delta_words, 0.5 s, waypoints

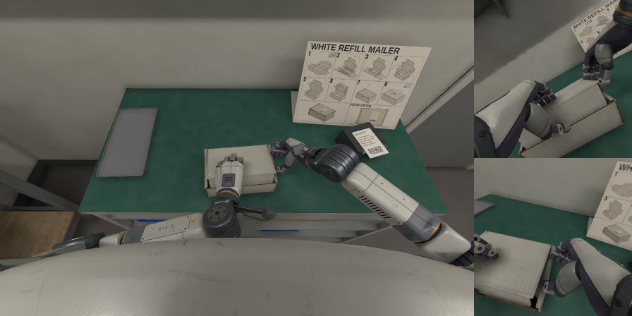R 130 597 336, -50 86 -3, 1 4 100, 50, tips 15 14 124, 21 79 126, 4 79 125, -13 80 121, -27 82 109. L 8 579 278, 15 88 44, 4 44 -90, 54, tips 15 -13 124, 21 -81 125, 4 -82 125, -12 -80 122, -28 -82 109. Base. Head 0 60. Camera 1485, 0 86 50, 100 0 0

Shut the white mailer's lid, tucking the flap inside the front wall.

R down 9 near 1 tipaway 0 open 1t492500500i500499500m500500500r500500500l500500500 L right 1 down 17 near 14 tipnear 15 ccw 1 tipleft 4 close 5t500498500i500503500m500503500r500501500l500500500 B500500500
